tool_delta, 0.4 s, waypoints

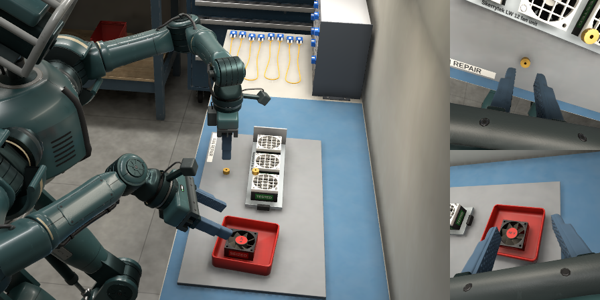R 11 781 884, 81 57 11, 14 0 -99, 68. L 23 839 1192, 1 100 0, 2 0 -100, 26. Base. Camera 917, 1 58 82, 100 -2 0

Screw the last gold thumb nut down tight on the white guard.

R500500500 L500500523499499447500 B500500500
